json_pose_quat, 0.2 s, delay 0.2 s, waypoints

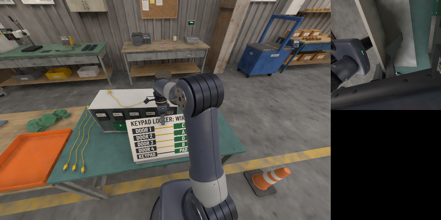R 437 168 243, -42 -7 -91, 90 14 -42, 4. Base. Head 0 45. Camera 23 154 760, 71 0 -70, 0 -100 0
{"arm": {"position": [0.437, 0.168, 0.243], "rotation": [0.138, -0.635, -0.741, 0.167], "gripper": 0.004}, "base": [0.000, 0.000, 0.000], "head": [-0.001, 0.781]}

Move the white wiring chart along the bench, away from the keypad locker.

{"arm": {"position": [0.441, 0.152, 0.275], "rotation": [0.141, -0.634, -0.740, 0.171], "gripper": 0.000}, "base": [0.001, 0.000, -0.001], "head": [0.018, 0.778]}
